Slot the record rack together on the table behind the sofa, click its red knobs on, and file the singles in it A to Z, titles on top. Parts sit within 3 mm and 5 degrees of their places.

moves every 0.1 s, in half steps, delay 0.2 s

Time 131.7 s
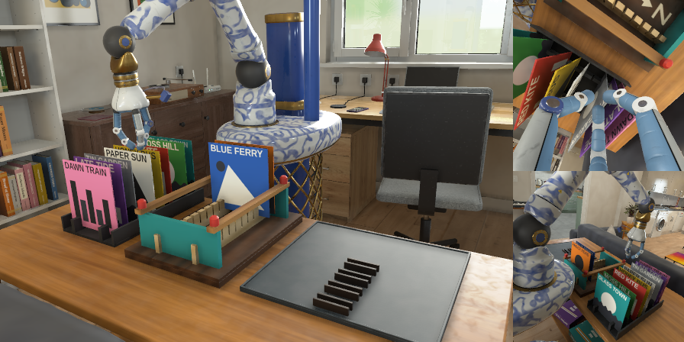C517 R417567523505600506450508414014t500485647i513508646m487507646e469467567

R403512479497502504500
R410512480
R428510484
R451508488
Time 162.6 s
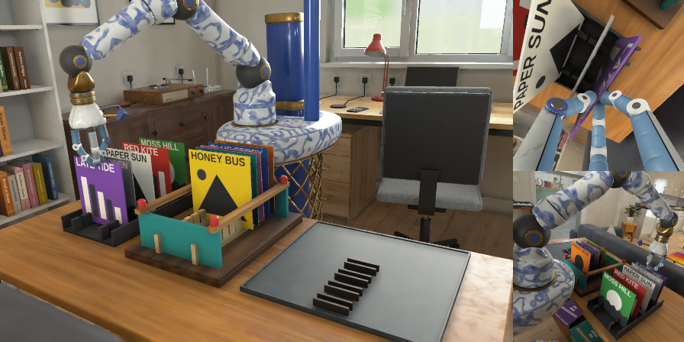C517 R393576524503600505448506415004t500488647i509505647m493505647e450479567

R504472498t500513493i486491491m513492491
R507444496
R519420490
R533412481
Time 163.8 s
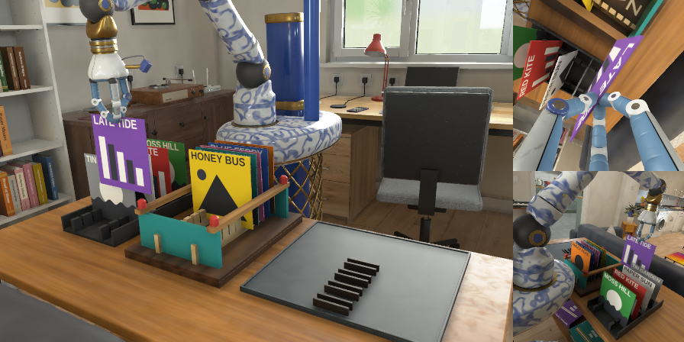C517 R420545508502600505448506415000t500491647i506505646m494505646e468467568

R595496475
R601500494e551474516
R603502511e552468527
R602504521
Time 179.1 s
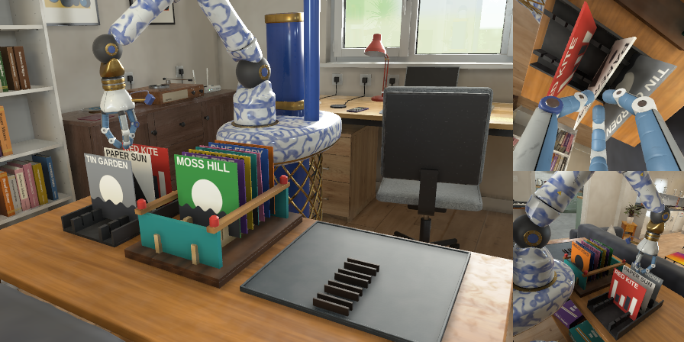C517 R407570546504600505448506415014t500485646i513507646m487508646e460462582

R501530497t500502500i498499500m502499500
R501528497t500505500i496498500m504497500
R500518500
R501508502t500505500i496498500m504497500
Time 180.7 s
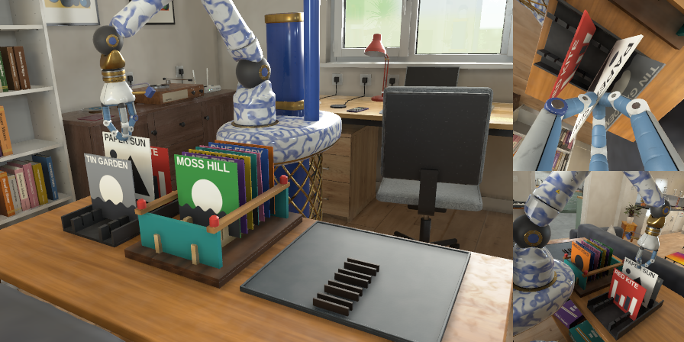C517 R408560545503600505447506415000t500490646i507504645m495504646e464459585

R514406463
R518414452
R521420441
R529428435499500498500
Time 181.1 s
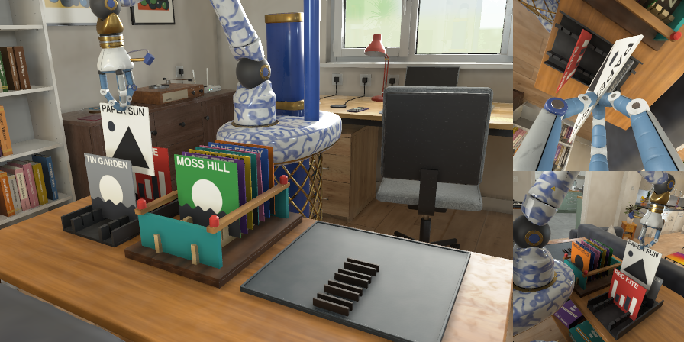C517 R411541539503600505447506415000t500490646i507504645m495504646e468456587

R540440427
R551454426
R563472426
R574486430
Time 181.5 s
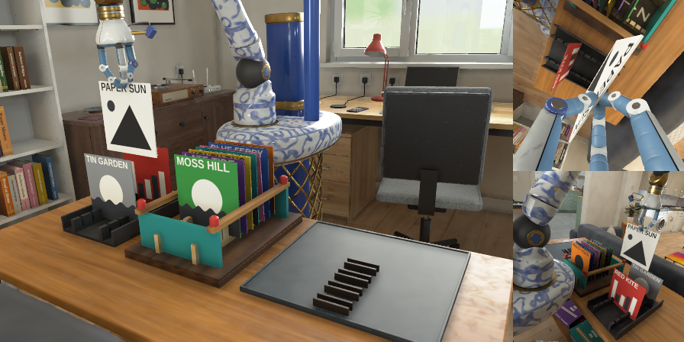C517 R418526525503600505447506415000t500490646i507504645m495504646e470457583

R580502437
R584514444
R586526448
R582536450
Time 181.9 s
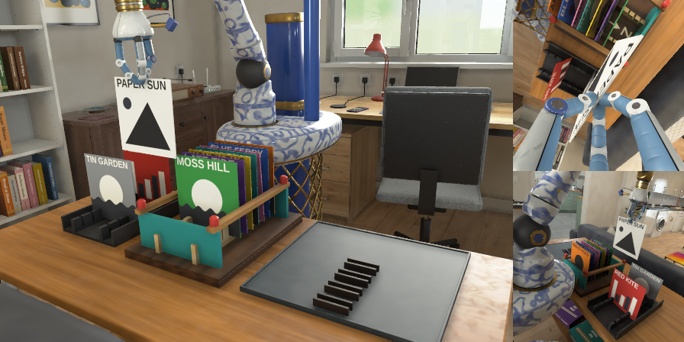C517 R437525509503600505447506415000t500490646i507504645m495504646e475459576

R577544453
R573552455
R564558459
R558560465
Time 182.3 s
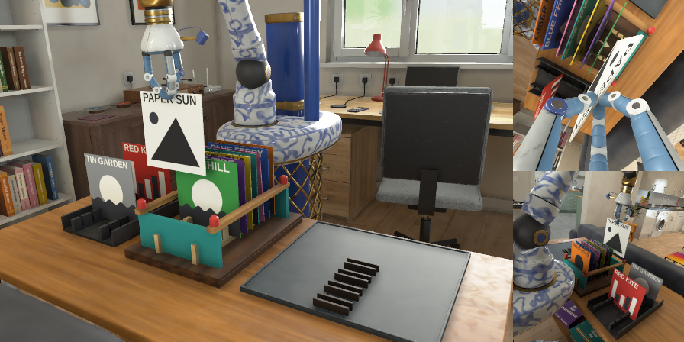C517 R454535498503600505447506415000t500490646i507504645m495504646e480461571

R542552476
R526538484
R511520492
hold
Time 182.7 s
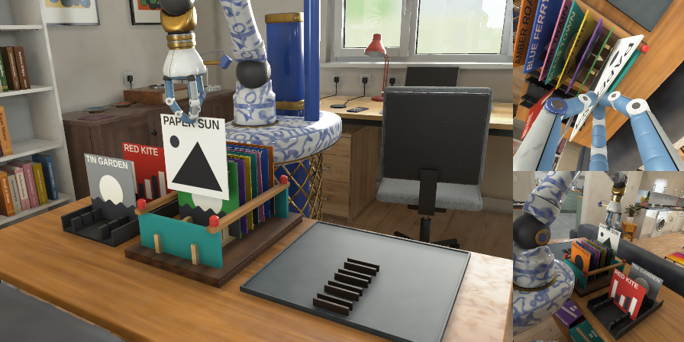C517 R463545493503600505447506415000t500490646i506504645m495504646e482463566

hold
hold
hold
R498536501
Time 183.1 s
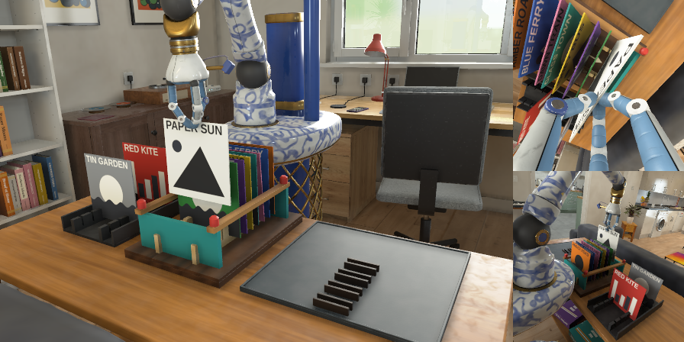C517 R464547492503600505447506415000t500490646i506504645m495504646e482464565

R499572503499498498500
R500572500
R500554500500500500500
R500538500
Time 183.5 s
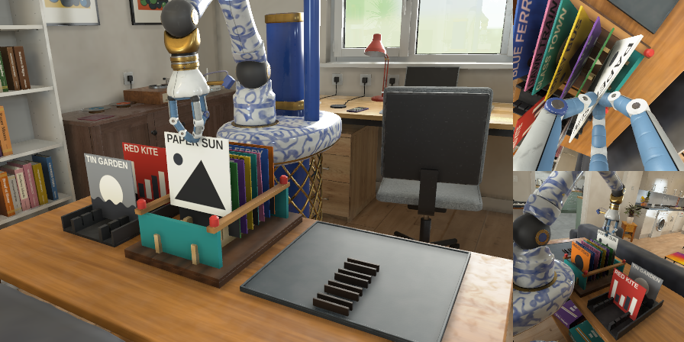C517 R464557492504600505448506415000t500490646i506504645m495504646e481466563

R500526500
R501514502
hold
hold
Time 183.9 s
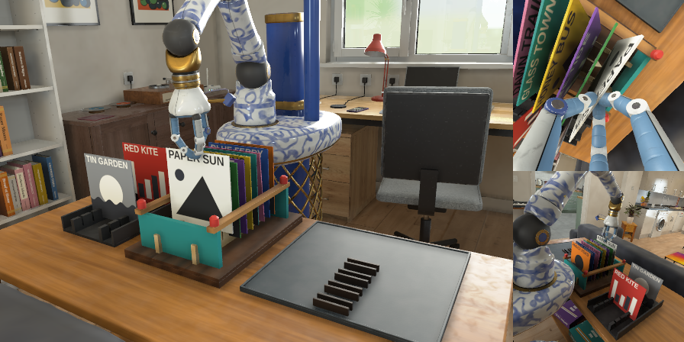C517 R464565492504600505448506415000t500490646i506504645m495504646e481468560

hold
R499516498500496500500
R498532496500490500500t500508496i491495495m509494494
R499528498t500503498i497498498m503498498
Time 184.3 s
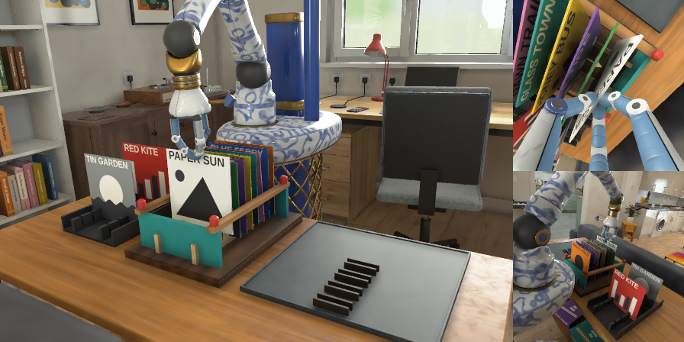C517 R464567492504600505449506414000t500490646i506504645m495504646e480469560

R500514500t500499500i501500500m499500500
Rt500499500i501500500m499501500
Rt500498500i502501500m499501500
Rt500498500i502501500m498501500
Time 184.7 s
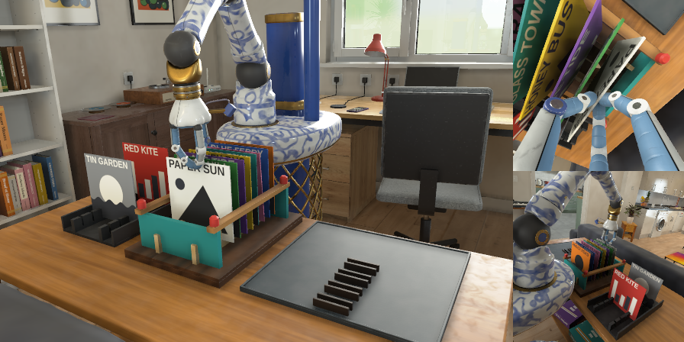C517 R464570492503600505452506413003t500488646i507505646m493505646e480470558

Ri502501500
hold
Rt500498500i503501500m496502500
R500498500t500498500i504502501m495502500
R500494500t500498500
R500490500i503501501m497501501
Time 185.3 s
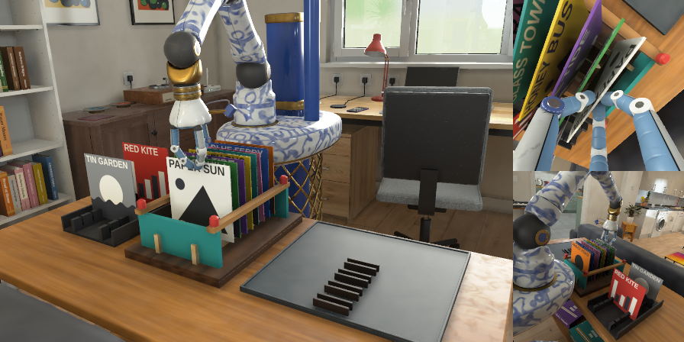C517 R464571492503600505452506413008t500486646i510506646m491506646e480470558

R500484500
R500468500
R496454502m499500500
R481460512
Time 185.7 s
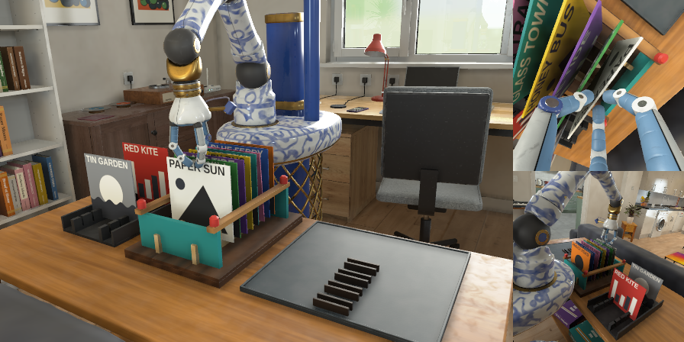C517 R464568492503600505452506413015t500484646i513508646m487508647e480469560

R463474524
R443486537
R429492549m501500500
R431504566
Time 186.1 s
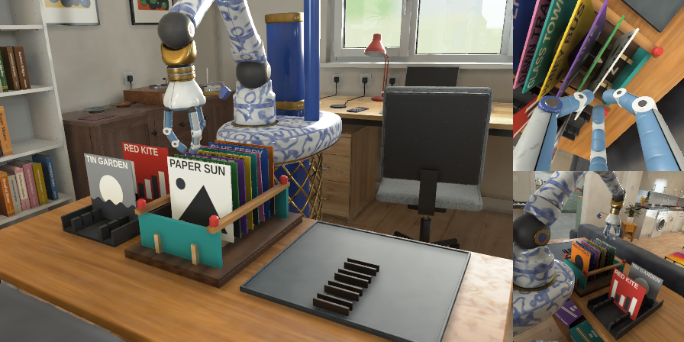C517 R460561494503600505452506413016t500484646i514508647m486508647e479466563

R443512580
R451514587501502502500
R452514589
R451514587500502500500
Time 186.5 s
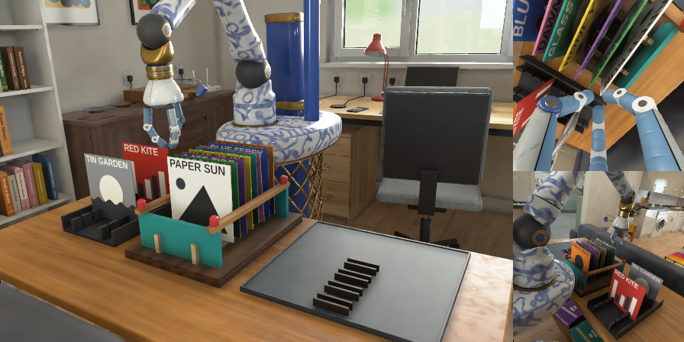C517 R444562510503600505452506413015t500484646i514508647m487508647e474461573

R449514588502504499500
R451514587
R451514587501502502500
R450514585
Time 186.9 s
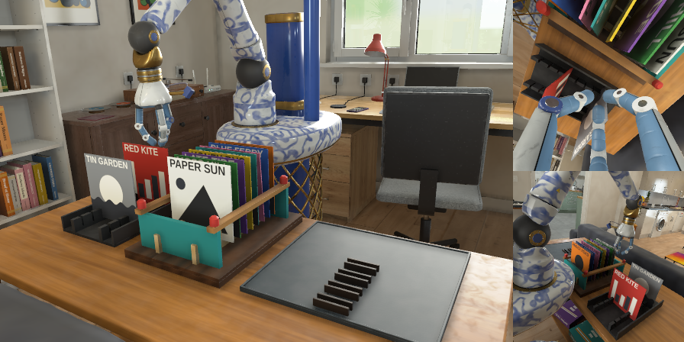C517 R433565530504600505450506414015t500484646i514508647m487508647e472457582

R451514587500502500500
R454514583502502499500
R457512577503502501500
R466510561
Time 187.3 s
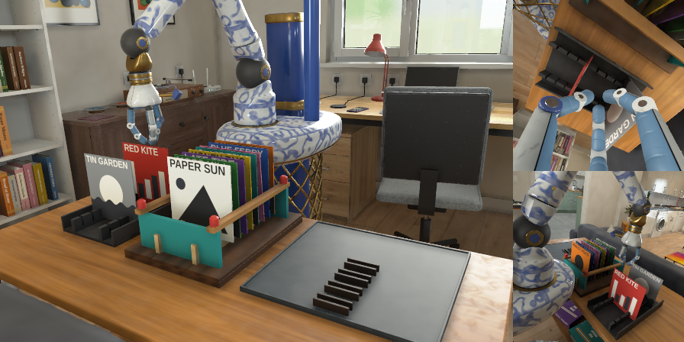C517 R423568549504600504449505414015t500484646i514508647m487508647e469455589

R475506543
R487504523
hold
hold
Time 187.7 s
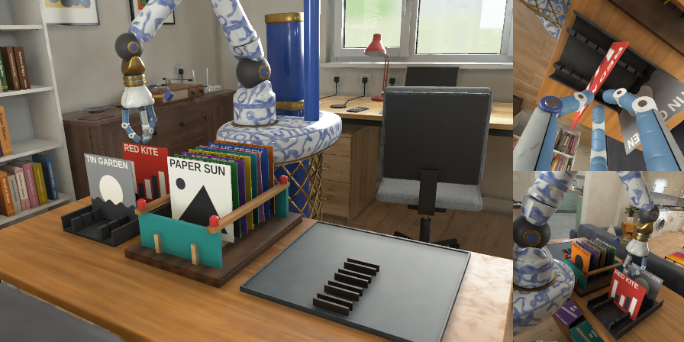C517 R416570560503600505448506415015t500484646i514508647m487508647e466455591

R499498498
R499502498500502500500
R499516498
R500530500t500503500i498499500m502498500
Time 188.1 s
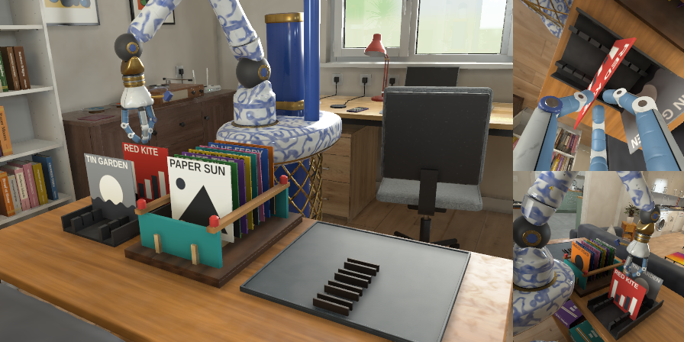C517 R416570561503600505448506415015t500484646i514508647m487508647e466455591

R500528500t500505500i496498500m504497500e492510484
R500518500m504497500
Rt500505500i495498500m505497500
R500502500t500503500i495497500m505497500
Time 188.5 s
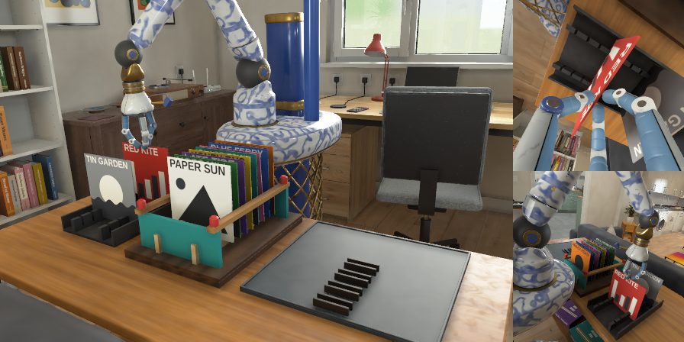C517 R416575561504600505447506415012t500486647i513507647m488507647e464457589

Rt500499500m505497500
Rt500502499i498498499m503498498
Rt500507496i493496495m507495494
Rt500512494i489493492m512493491
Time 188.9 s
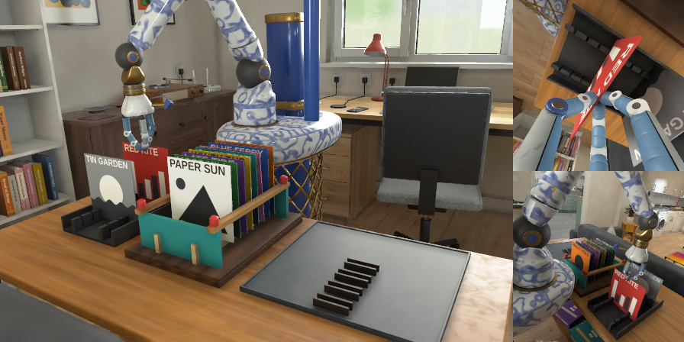C517 R416576560503600505447506415004t500488647i508505647m493505648e464457588

R500494500t500512494i487492491m513492491
R500468500i489493492
R502438499i489493492
R504412495
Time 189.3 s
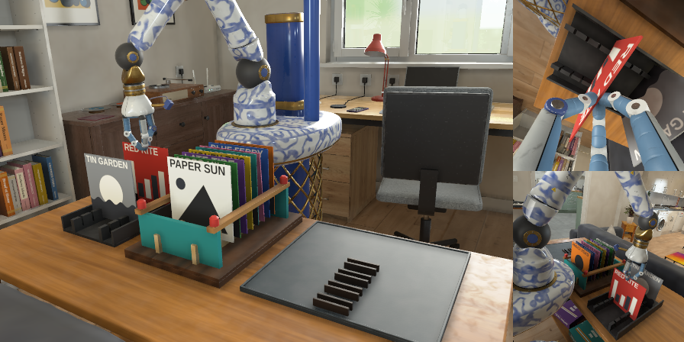C517 R416575560504600505447506415000t500490646i506504646m494504646e465456589

R505398488
R501396472
R496404454
R491414435
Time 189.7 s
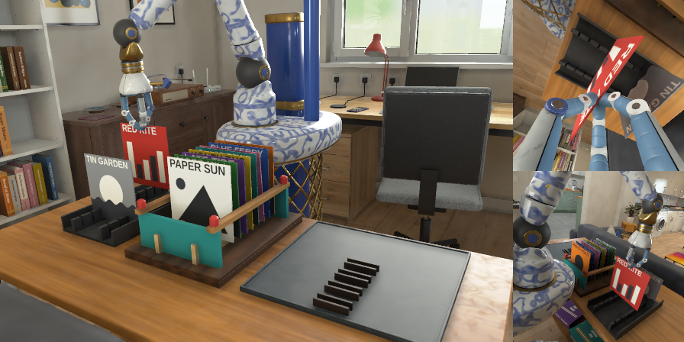C517 R416555558503600505447505415000t500490646i506504645m494504646e474452595

R488422421
R487430412
R493440406
R504450401
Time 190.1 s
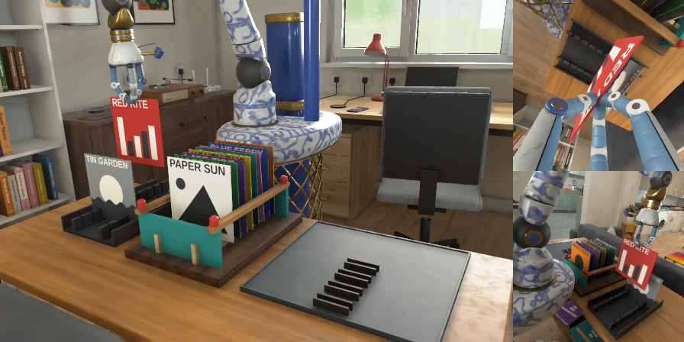C517 R414536544503600505447506415000t500490646i506504645m494504646e472454590

R514458398498500501500
R527472397
R543486401497500499500
R561502414
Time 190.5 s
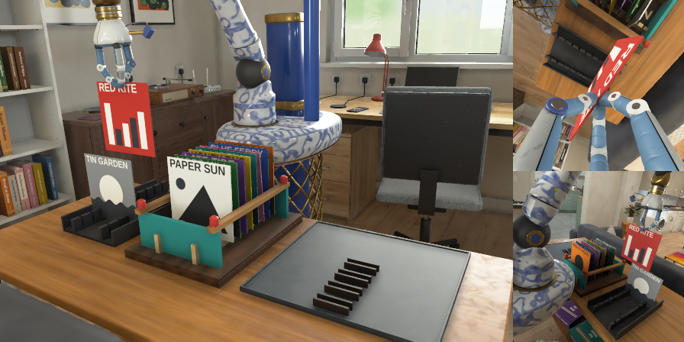C517 R415526525503600505447506415000t500490646i506504645m494504646e469458582

R577516428
R587530438
R586540445
R583548447
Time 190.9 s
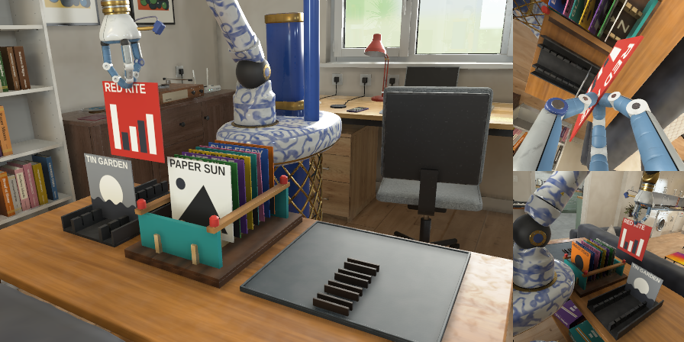C517 R428526506503600505447505415000t500490646i506504645m494504646e470463572

R582552450
R579554452
R571554456
R557544463
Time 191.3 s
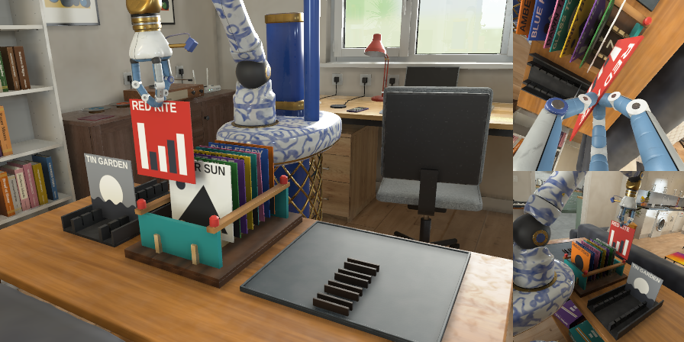C517 R447537495503600505447505415000t500490646i506504645m494504646e476465566

R540528477
R521514489
hold
hold
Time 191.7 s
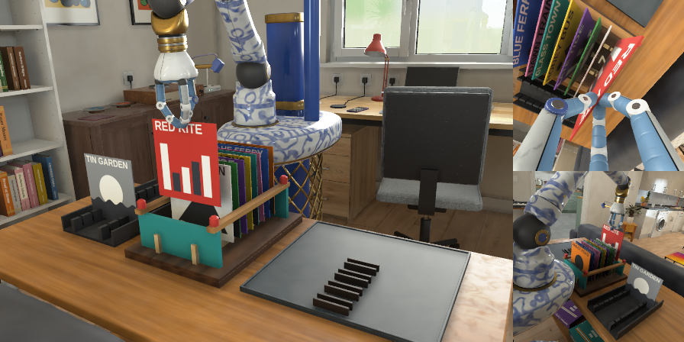C517 R460547486503600505447505415000t500490646i506504645m494504646e480468560

hold
hold
R498508501502498499500
R498520501
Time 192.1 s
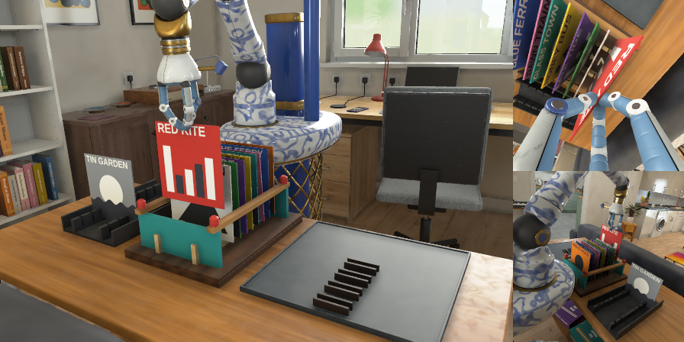C517 R461547486503600504447505415000t500490646i506504645m494504646e480468561

R500544500
R500564500
R500562500
R500546500
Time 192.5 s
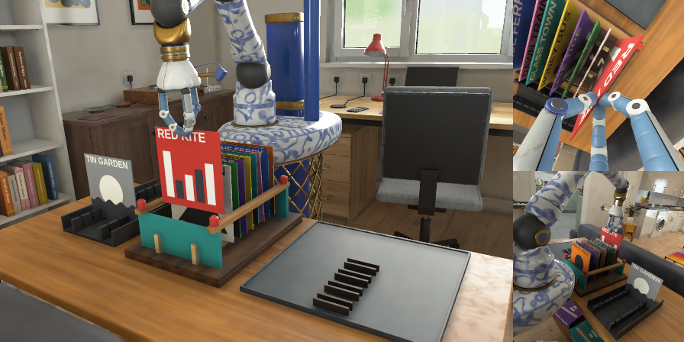C517 R461554486503600505448506415000t500490646i506504645m494504646e480471558

R500532500500500500500
R500524500
R500512500
hold
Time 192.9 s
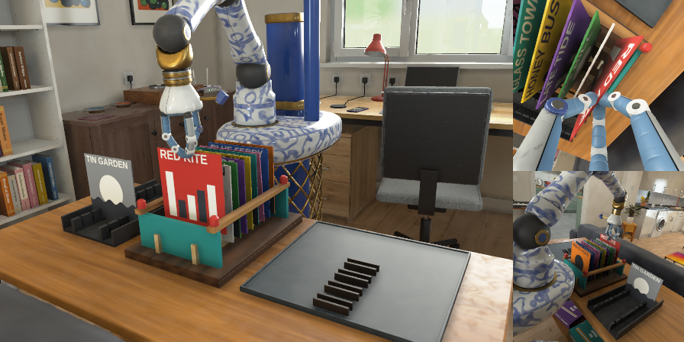C517 R461563486503600505448506415000t500490646i506504645m494504646e479473556

hold
R500516500500494500500
R499532498501490502500i489493493
R499528498t500507496i493495495m508494494
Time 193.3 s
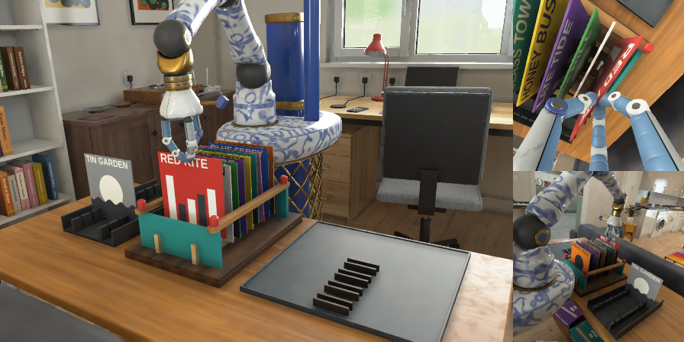C517 R461565486503600505448506415000t500490646i506504645m494504646e479473556

R500514500500498500500t500501499i500499499m500499499
Rt500496500i505502501m494502500
R500502500i506502501m494502501
Rt500496500i506502501m494502501
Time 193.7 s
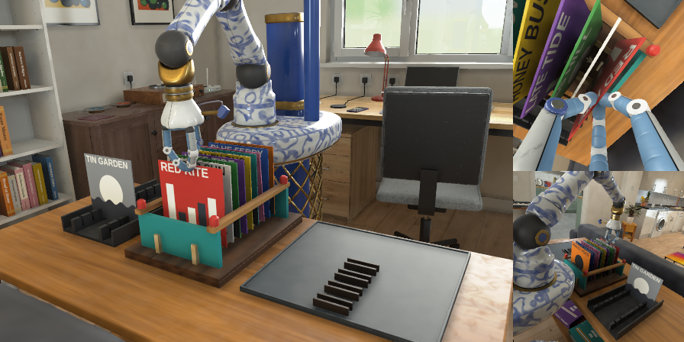C517 R461570486503600506452506413002t500489646i507505645m494505646e478475554

R500500500t500498501
Ri501501500m499501500
Rt500498500i502501500m498501500
R500496500t500499500
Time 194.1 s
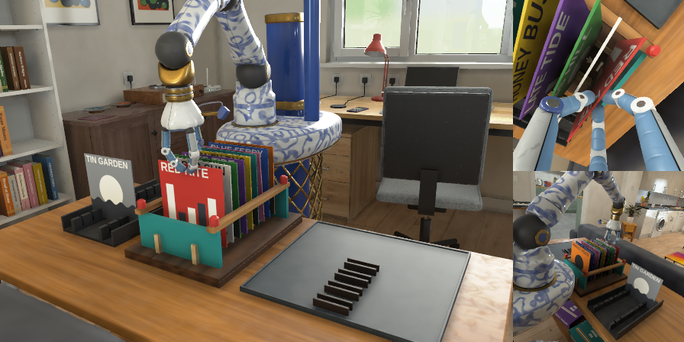C517 R461570486503600506452507413013t500485647i513507646m488507647e478475554

R500494500
R500490500
R500484500
R500468500
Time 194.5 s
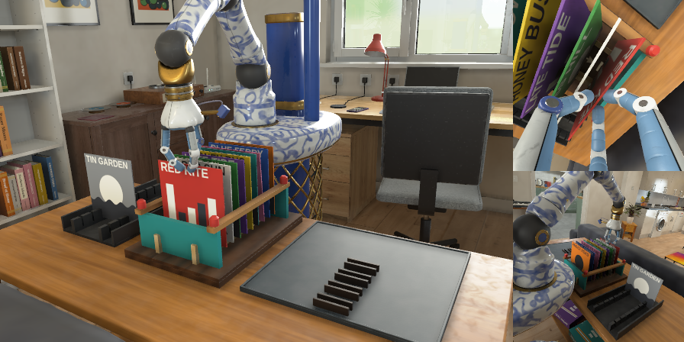C517 R461569486503600506452506413016t500484647i514508646m486508646e479475554

R496452502
R481458512
R463474524
R441486538
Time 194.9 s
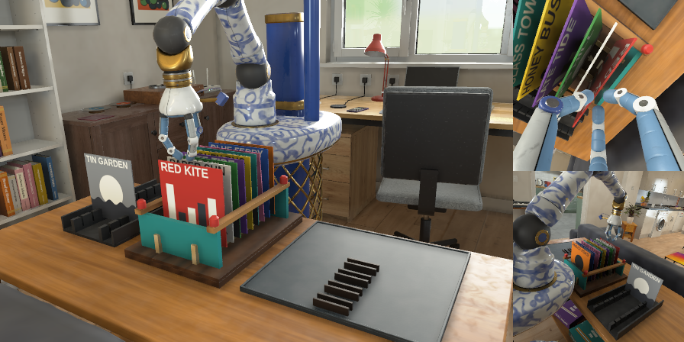C517 R459561487503600506452506412016t500484647i514508646m486508647e478472557

R426494548t500501500
R419504556i499500500
R416514560500502500500
R415518563
